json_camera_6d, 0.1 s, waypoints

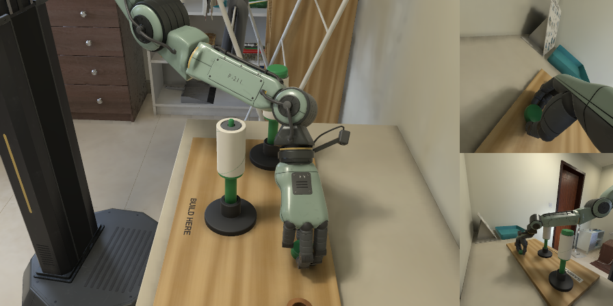R 141 177 822, -1 82 57, 3 57 -82, 40, tips 20 27 148, 31 86 150, 8 86 150, -13 48 76. Camera 1448, 0 -82 -57
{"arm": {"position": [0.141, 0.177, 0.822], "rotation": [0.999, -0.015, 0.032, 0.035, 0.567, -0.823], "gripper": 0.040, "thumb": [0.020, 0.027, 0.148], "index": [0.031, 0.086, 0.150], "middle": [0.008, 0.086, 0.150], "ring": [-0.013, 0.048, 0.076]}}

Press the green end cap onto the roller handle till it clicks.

{"arm": {"position": [0.140, 0.168, 0.816], "rotation": [0.999, -0.014, 0.032, 0.034, 0.566, -0.824], "gripper": 0.026, "thumb": [0.021, 0.045, 0.144], "index": [0.030, 0.076, 0.148], "middle": [0.008, 0.076, 0.147], "ring": [-0.013, 0.050, 0.071]}}
